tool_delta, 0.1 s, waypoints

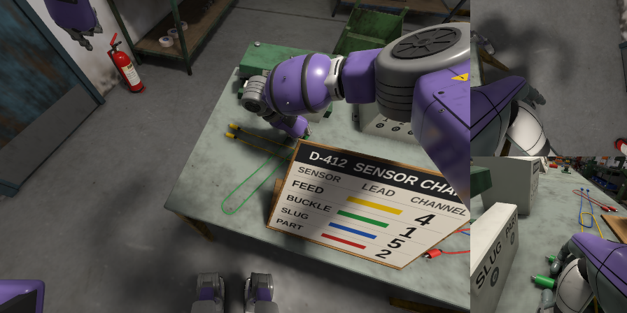R 194 480 391, 22 91 36, 85 0 -53, 16, tips 17 25 106, 17 69 108, 6 44 74, -10 40 66. L -314 169 443, -31 51 80, 13 -81 57, 72, tips 15 12 123, 15 -106 124, 6 -43 74, -10 -40 66. Base. Head 0 59. Camera 488, 0 86 51, 100 0 0

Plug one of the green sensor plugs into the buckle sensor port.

R500500503500500500501t500500500i500499500m500500500r500500500 L499500500500499500499t500500500i500500500m500500500r500500501 B500500500
